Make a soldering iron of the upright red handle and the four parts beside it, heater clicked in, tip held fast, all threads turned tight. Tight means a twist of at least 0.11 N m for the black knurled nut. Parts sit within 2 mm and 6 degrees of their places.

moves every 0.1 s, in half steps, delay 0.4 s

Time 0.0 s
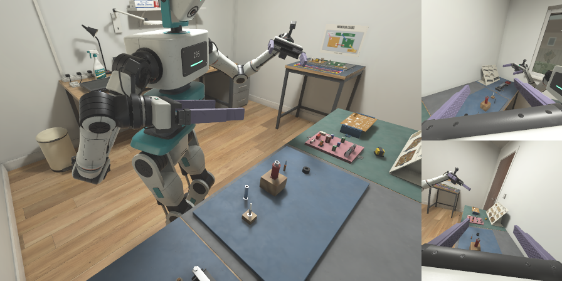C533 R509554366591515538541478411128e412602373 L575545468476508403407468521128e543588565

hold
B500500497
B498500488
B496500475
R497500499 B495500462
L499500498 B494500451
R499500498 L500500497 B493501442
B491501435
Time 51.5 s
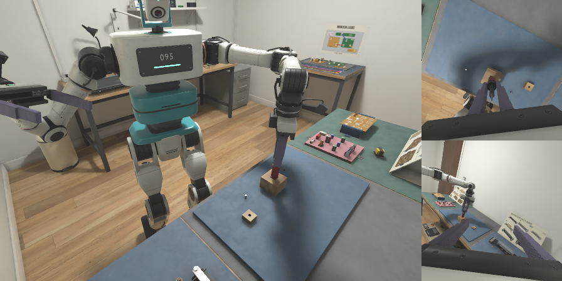C533 R417554365595515472475478406128e346602431 L554612389500600501466501406025e569548461

L501500498500608500500
L500502500500608500500
L500502500499608502500
L500502500499608502500
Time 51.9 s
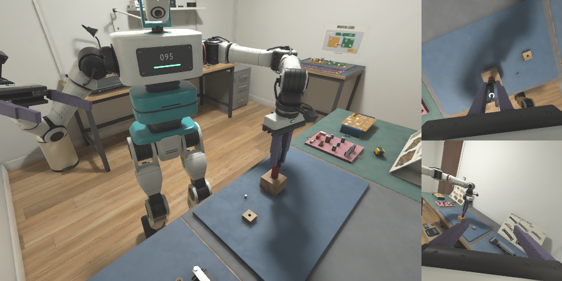C533 R417554365595515472475478406128e346602431 L554612389500600501409500459025e570547462

L501502498500608500500
L501502498500608500500
L500502500499608502500
L500502500499608502500
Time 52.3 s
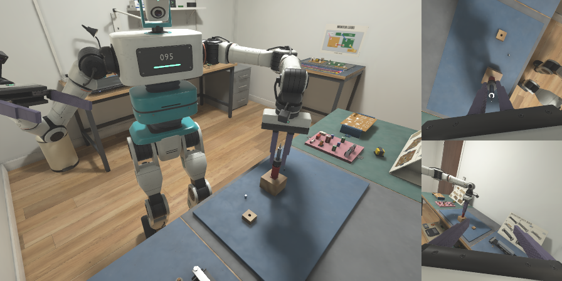C533 R417554365595515472475478406128e346602431 L554612389500600501407500538025e569547462

L500502500500608500500
L498500499500608500500e500494500
L500500500500608500500
L500502500499608502500
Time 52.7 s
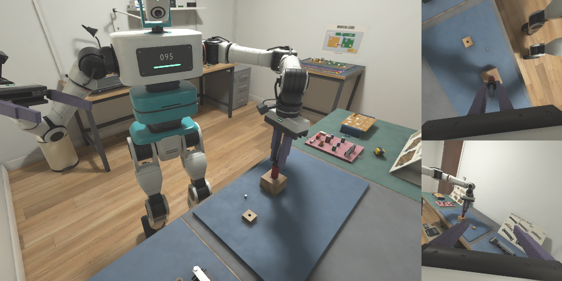C533 R417554365595515472475478406128e346602431 L554612389500600501464499593025e570547462

L500502500500608500500
L500502500500608500500
L500502500500608500500
L500502500500600500500
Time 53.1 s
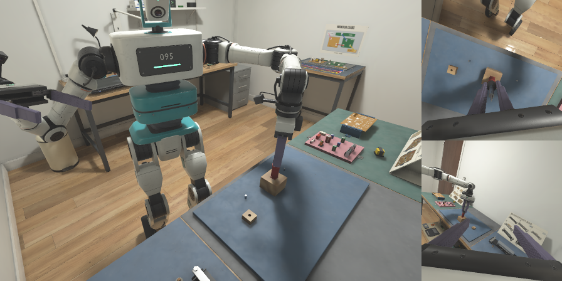C533 R417554365595515472475478406128e346602431 L554612389500600500543499590025e570547462

L500502500500562500500
L500500500500522500500
hold
hold
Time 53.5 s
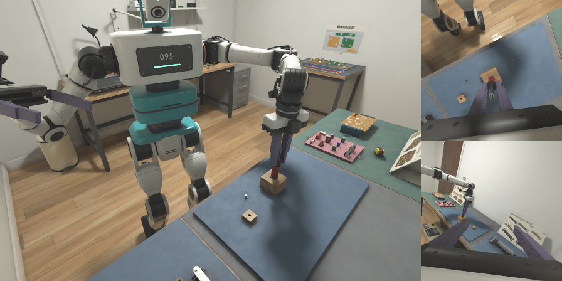C533 R417554365595515472475478406128e346602431 L554612389500600500595500531025e570547462

L500500500500500500510
hold
hold
hold
